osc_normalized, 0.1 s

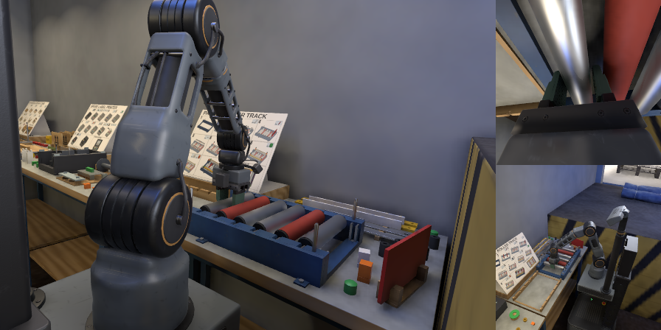R 431 127 52, 0 0 -100, -3 -100 0, 44. Base. Camera -189 -356 299, 81 56 -17, 58 -81 6

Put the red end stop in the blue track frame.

[-0.001, -0.018, 0.075, 0.000, 0.000, 0.000, 0.06, 0.000, 0.000, 0.000]
